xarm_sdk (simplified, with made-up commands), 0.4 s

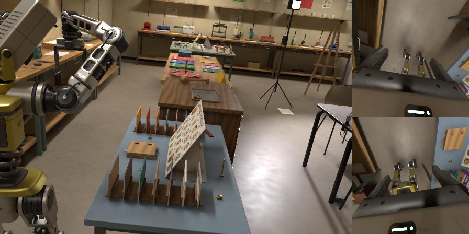R 366 -166 436, 0 0 -100, 0 -100 0, 110. L 518 166 398, 0 0 -100, 0 -100 0, 110. Base. Camera -1058 -475 742, 93 -13 -35, -10 -99 10
right.set_servo_cartesian([366.4, -166.3, 435.8, -180.0, 0.0, 0.0])
right.set_gripper_position(850)
left.set_servo_cartesian([518.0, 166.0, 398.3, 180.0, 0.0, 0.0])
left.set_gripper_position(850)
base.move(0.0, 0.0, 0.0)

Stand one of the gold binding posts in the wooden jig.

right.set_servo_cartesian([367.0, -166.5, 435.5, -180.0, 0.0, 0.0])
left.set_servo_cartesian([519.2, 164.8, 398.3, 180.0, 0.0, 0.0])
base.move(44.3, -1.7, -5.1)
